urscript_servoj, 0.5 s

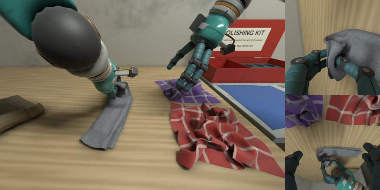R joints 61 49 -39 96 90 -82 -130, 483 -100 945, 0 50 -86, -100 -1 0, 125, tips 0 -72 145, 12 70 147, -12 70 146. L joints 114 34 -129 116 -149 63 -42, 522 97 884, 75 2 -66, -66 -1 -75, 6, tips 0 10 144, 12 -13 146, -12 -13 147. Torso joints 480. Base. Head 0 33. Camera 197 0 1054, 84 0 -54, 0 -100 0
servoj([1.0733, 0.8495, -0.6864, 1.6785, 1.5704, -1.4357, -2.2604]) # right
rq_move(2) # right
set_thumb([0.000, -0.072, 0.145]) # right
set_index([0.012, 0.070, 0.147]) # right
set_middle([-0.012, 0.070, 0.146]) # right
servoj([1.9892, 0.5975, -2.2437, 2.0163, -2.6057, 1.0955, -0.7267]) # left
rq_move(243) # left
set_thumb([0.000, 0.010, 0.144]) # left
set_index([0.012, -0.013, 0.146]) # left
set_middle([-0.012, -0.013, 0.147]) # left
set_torso([0.480])
set_base([0.000, 0.000, 0.0000])
set_head([-0.0005, 0.5757])

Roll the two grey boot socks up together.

rq_move(1) # right
set_middle([-0.012, 0.071, 0.146]) # right
servoj([1.9721, 0.5963, -2.2499, 2.0357, -2.6751, 1.1375, -0.6971]) # left
rq_move(255) # left
set_thumb([0.000, 0.002, 0.141]) # left
set_index([0.012, -0.004, 0.144]) # left
set_middle([-0.012, -0.004, 0.144]) # left
